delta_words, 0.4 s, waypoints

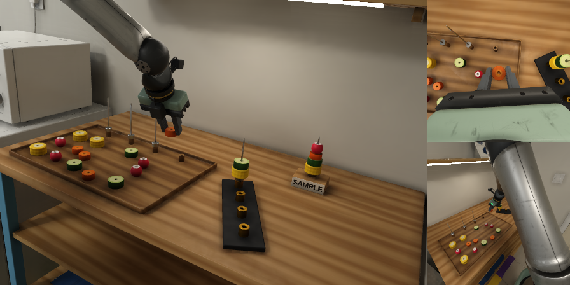R -84 314 895, 18 87 47, 93 0 -36, 30. Base. Camera 454, 3 36 93, 100 -8 0

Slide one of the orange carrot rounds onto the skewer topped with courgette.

R right 155 up 36 near 42 cw 10 close 30 B500500500
